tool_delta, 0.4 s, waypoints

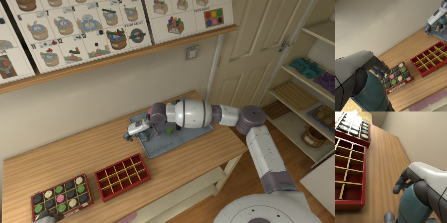R -159 945 608, -5 100 -1, -100 -5 1, 29, tips 24 24 134, 24 93 137, 8 54 93. L -308 693 92, 1 100 1, 48 0 -88, 119, tips 21 14 152, 30 -130 154, 6 -130 154. Base. Camera 1024, 1 75 66, 100 -1 0

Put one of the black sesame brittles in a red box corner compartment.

R352440507500496531499t500501499i501498498m500500500 L500500500 B500500500
